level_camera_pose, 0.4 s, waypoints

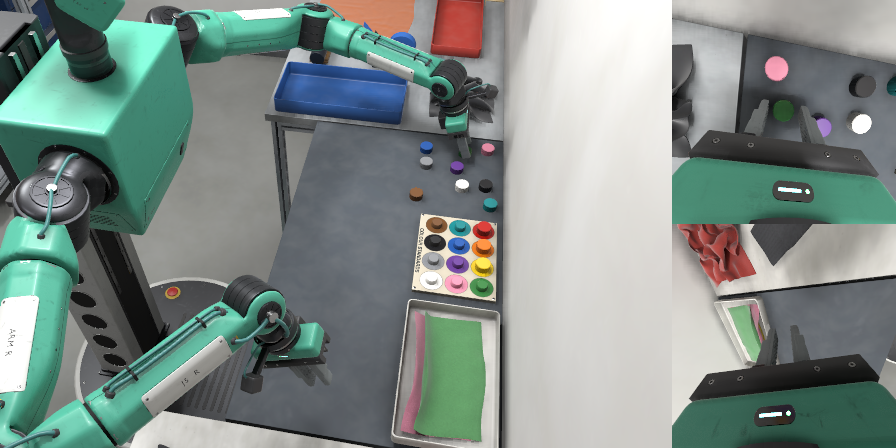R -34 940 494, 42 91 -7, -89 42 16, 20. L 326 1065 1201, 34 94 -6, -18 0 -98, 44. Base. Camera 1092, 0 75 66, 100 0 0
R492735374542591493411542516020 L581766550534594494482500402044 B500500500

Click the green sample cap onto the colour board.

R491735373 L581769550534594494482500402044
